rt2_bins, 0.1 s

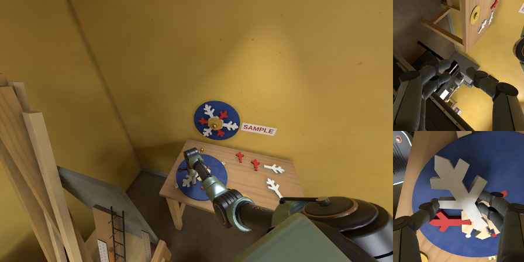R 559 -216 911, 0 0 -100, 98 -21 0, 58, tips 0 -38 145, 12 38 147, -12 38 147. L 156 37 1089, -4 -85 -53, 34 -51 79, 25, tips 0 21 145, 12 -20 147, -12 -20 147. Base. Head -26 39. Camera 130 -36 1690, 70 -34 -63, -44 -90 0

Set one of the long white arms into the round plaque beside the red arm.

0 128 128 123 128 128 129 167 128 128 128 128 128 128 128 128 128 128 128 128 128 128 128 205 128 128 128 128 128 128 128 128 128 128 128 128 128 128
